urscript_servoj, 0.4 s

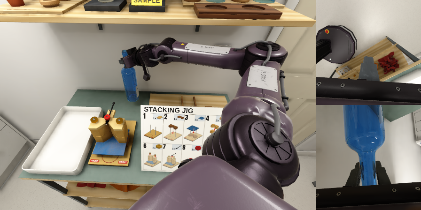R joints 104 83 -110 100 -21 -18 -81, 658 -447 1153, 90 -4 -43, 4 100 0, 30. L joints 127 55 -131 121 -71 12 -119, 409 248 1032, 0 0 -100, 100 0 0, 0. Torso joints 800. Base. Head -49 46. Camera 108 -64 1512, 45 -52 -72, -75 -66 0
servoj([1.8171, 1.4469, -1.9134, 1.7524, -0.3679, -0.3061, -1.4102]) # right
rq_move(186) # right
servoj([2.2079, 0.9573, -2.2838, 2.1204, -1.2378, 0.2090, -2.0711]) # left
rq_move(255) # left
set_torso([0.800])
set_base([0.000, 0.000, 0.0000])
set_head([-0.8549, 0.8019])

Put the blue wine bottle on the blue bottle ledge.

servoj([1.8700, 1.1982, -1.9546, 1.7420, -0.4465, -0.5070, -1.1836]) # right
rq_move(218) # right
servoj([2.2105, 0.9583, -2.2826, 2.1223, -1.2400, 0.2105, -2.0699]) # left
set_torso([0.799])
set_base([0.000, 0.000, 0.0001])
